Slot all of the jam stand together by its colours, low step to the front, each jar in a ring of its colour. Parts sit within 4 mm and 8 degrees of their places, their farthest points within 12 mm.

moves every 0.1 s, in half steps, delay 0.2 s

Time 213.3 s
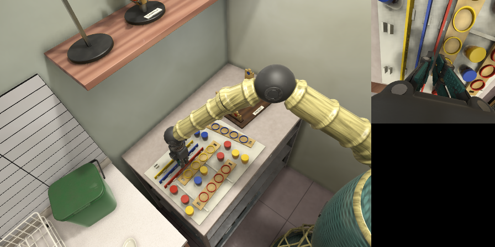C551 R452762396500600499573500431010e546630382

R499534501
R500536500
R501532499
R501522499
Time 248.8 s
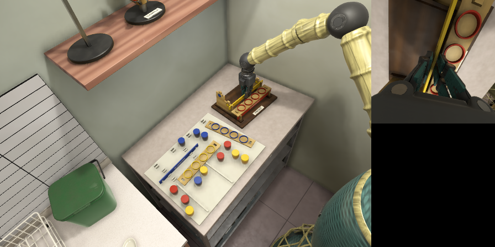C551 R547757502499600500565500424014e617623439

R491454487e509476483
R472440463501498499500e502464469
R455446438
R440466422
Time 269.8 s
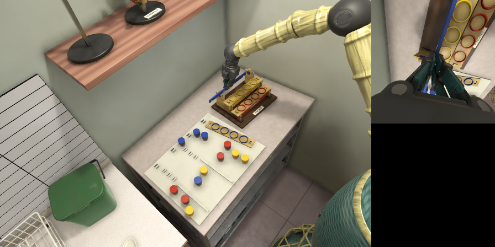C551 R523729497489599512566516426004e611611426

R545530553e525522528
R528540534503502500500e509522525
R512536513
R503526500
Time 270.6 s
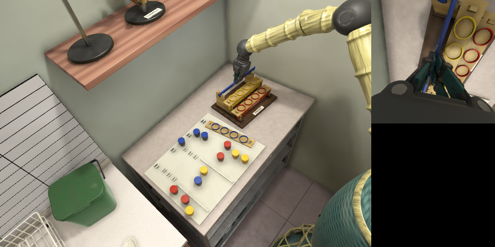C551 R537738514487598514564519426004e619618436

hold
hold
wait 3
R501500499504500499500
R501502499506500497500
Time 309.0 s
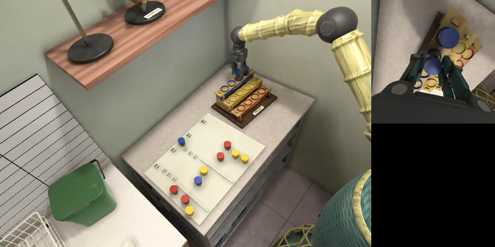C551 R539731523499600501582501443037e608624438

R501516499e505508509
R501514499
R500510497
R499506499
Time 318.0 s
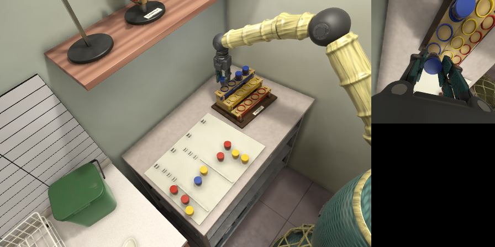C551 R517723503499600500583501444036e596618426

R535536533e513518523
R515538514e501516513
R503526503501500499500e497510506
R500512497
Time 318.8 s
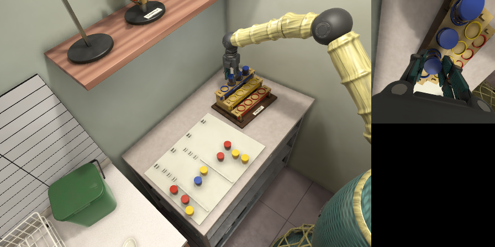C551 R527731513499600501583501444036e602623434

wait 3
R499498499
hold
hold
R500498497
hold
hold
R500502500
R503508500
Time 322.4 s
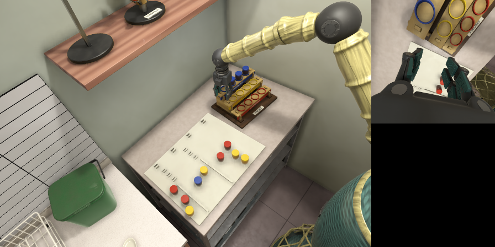C551 R511728474499600500583501444056e594607413

R458520403e464490454
R457522401e463494453
R458522400e463494453
R460522402500500500500e463496453
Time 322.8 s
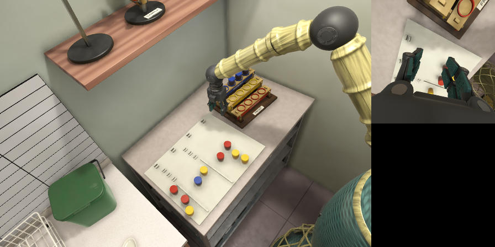C551 R502733452499600500583500444056e586604402

R460520402e461498451
R458522400e462502448
R458522403e462504448
R458522403e462506448
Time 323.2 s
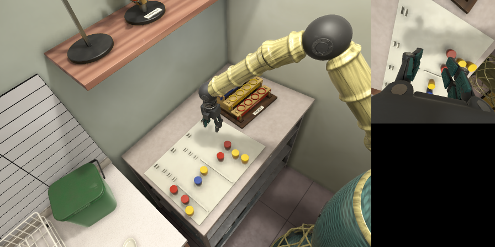C551 R493738430500600500583500444056e577603391

R458522403e462506448
R458522400e463510447
R458522400e463512447
R458522403e463514450
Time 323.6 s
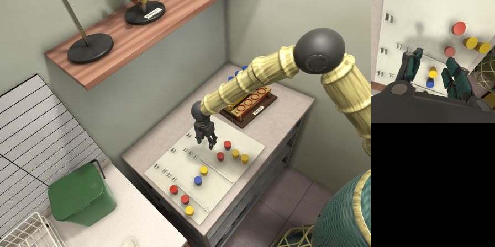C551 R484743409500600500583500444056e568605379

R460526404e469518471
R462534407e472524493
R467540425e474530513
R476542446e475532523
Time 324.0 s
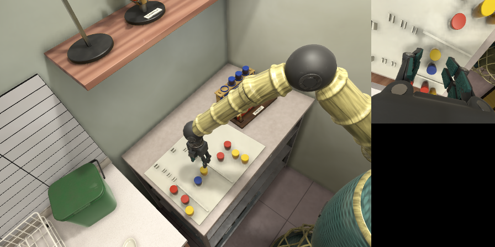C551 R475748387500600500583500443056e560608368

R486540467e478528514
R495532486e484520506
R499520496
hold
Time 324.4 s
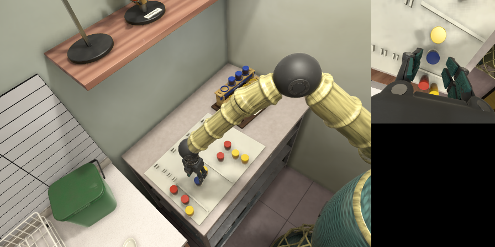C551 R470758374500600500583500444056e555614370

R501502501
hold
R500500500
hold
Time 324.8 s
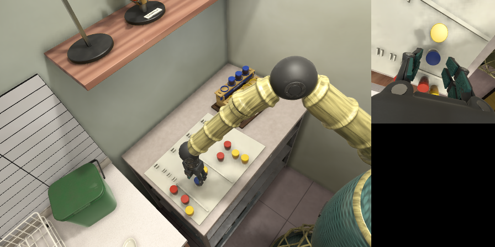C551 R470760373500600500583500444056e553616371

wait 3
R500500500
hold
hold
R500510500
R500522500
R500532500e489520518
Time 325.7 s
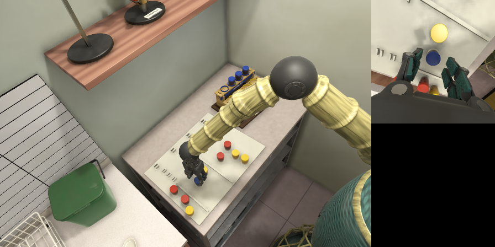C551 R470761374500600500583500444056e553616371

R500536500e490524531
R501532501e488522522
R500524500e490514507
R500514497e493508501
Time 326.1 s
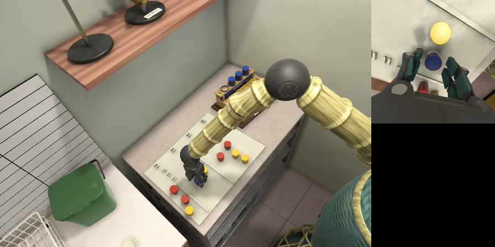C551 R470768374500600500583500444056e551620374

hold
hold
R501498501500500500477
hold
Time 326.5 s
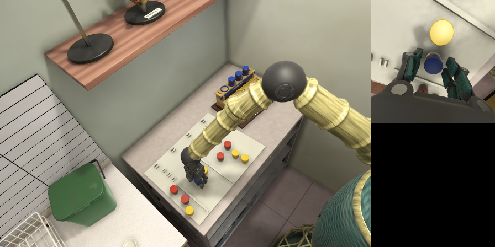C551 R470770374500600500583500444056e549622375

hold
hold
R501496499
R501482499
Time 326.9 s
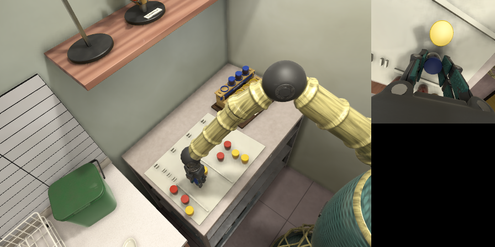C551 R470770374500600500583500444036e549622375

R500462503500500500496
R505434514
R513414532e550454517
R521412553e558456534
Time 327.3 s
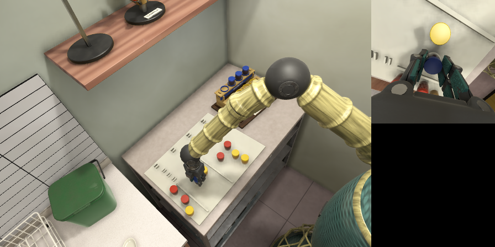C551 R470764374500600500583500444036e551620375

R526424574e559462544
R530440586e555472550
R534454591e553480552
R538462595e550486552
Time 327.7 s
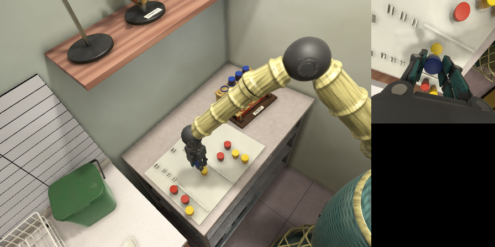C551 R474747387499600500583500444036e563610381

R536468600e548490551
R537474601e546496551
R536478600e543498550
R536480602e543502550
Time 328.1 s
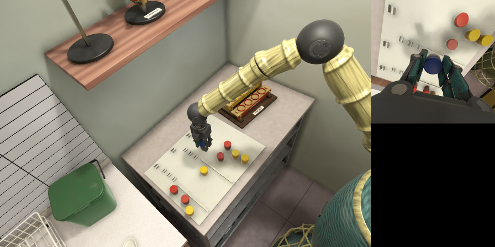C551 R482739409499600499583500444036e575607393

R536480602e541504549
R537482601e540506547
R537480601e540508547
R537482601e539512546
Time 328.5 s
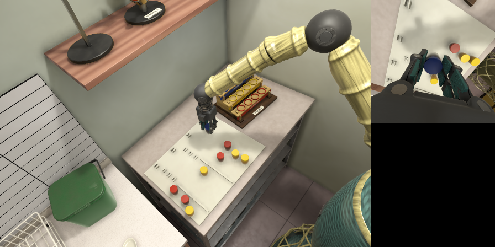C551 R490734431500600499583500444036e584607405

R537482601e539514543
R537482601e536514543
R536480602e535516541
R537482601e532520541
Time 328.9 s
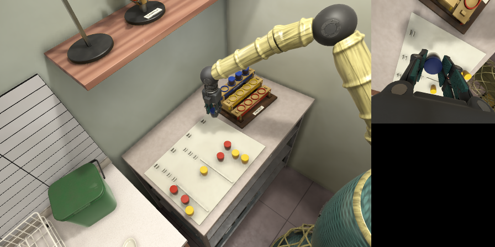C551 R498730454500600499583500444036e593610415

R537482601e531522540
R536482600e528522537
R537482601e525526537
R536488600e522530537
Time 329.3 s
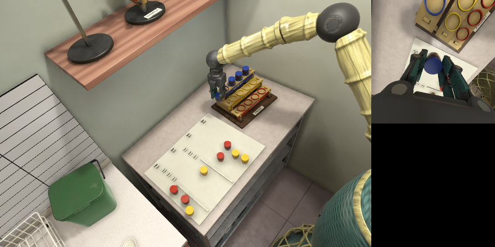C551 R506726477499600499583500444036e601614425

R533496594e517532536
R529512577e510532532
R520526555e504530526
R510528529
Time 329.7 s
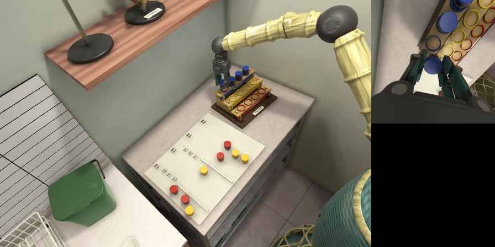C551 R514725498499600499583500444036e606621434

R503524506
R500512497
R500504497
R499500499
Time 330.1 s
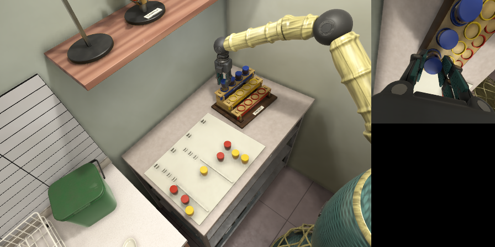C551 R516731504500600500583500444036e606626438

hold
hold
hold
hold
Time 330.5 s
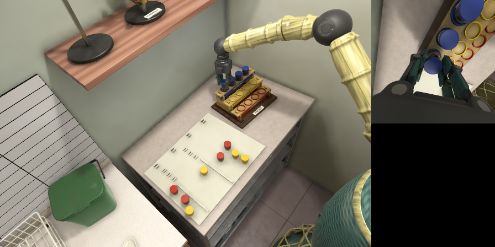C551 R516731504500600500583500444036e605626438

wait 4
R500504497501500501500
R500510497
R499514499
R499516499
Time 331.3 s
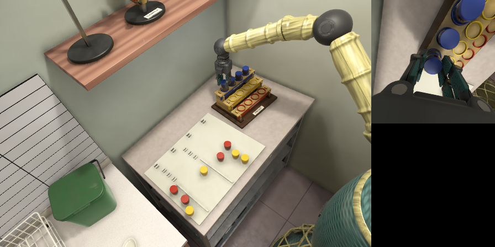C551 R516732503499600500583501444036e605626438

R499514499
R501510499
R501506499
hold
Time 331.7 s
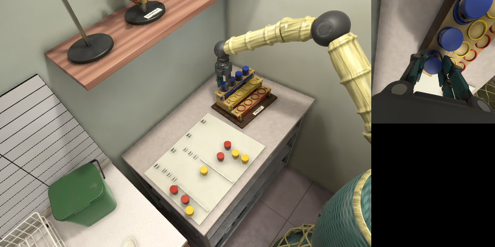C551 R516735504499600500583501444036e605627438

R499500499
hold
R499500499500500500514
hold
hold
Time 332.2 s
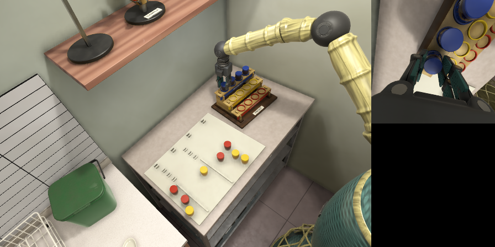C551 R516736504499600500583501444036e604628438

hold
R501496499
R501480499
R500462494
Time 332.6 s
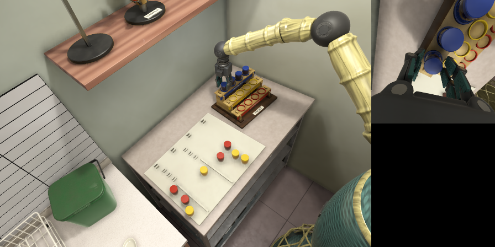C551 R516736504499600500583501444050e604628438

R500446473500492500500e519470485
R500444446500482500500e529460479
R503466422500472500500e531458478
R503496405500466500500e528462477
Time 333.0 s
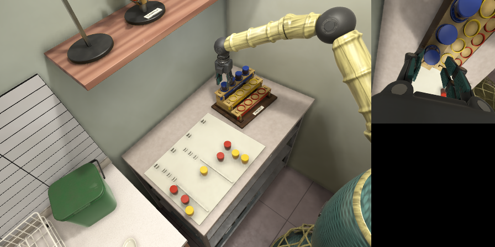C551 R516727500499600500585501448050e607624436

R502518401500462500500e522470483
R502526401499462499500e518478487
R502528401499462499500e515484489
R504530402499462499500
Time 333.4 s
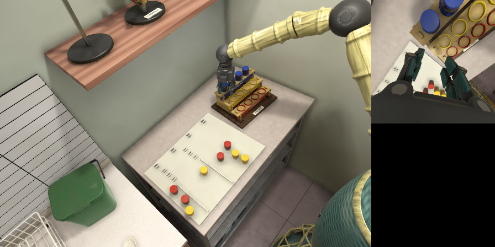C551 R517727480499600501596502471050e613615431

R504532402499462499500
R501532402499462501500
R502532404499462501500e503494494
R504530402499462499500e499496496
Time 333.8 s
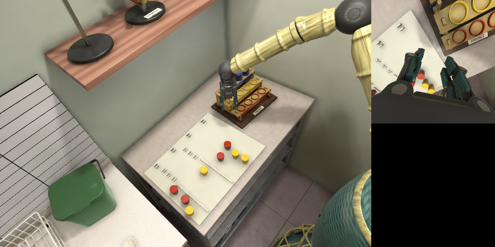C551 R518734458499600501600501500050e615611428

R504530402499462499500
R502530404500462500500
R502532404500462500500
R502534404497462500500e479504495
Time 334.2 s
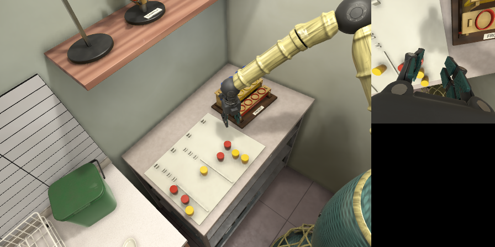C551 R519741437499600501596500529050e614610426

R503540408497462500500e475508499
R503544417499466501500e468508494
R502546434500472500500e463512495
R501546453499480499500
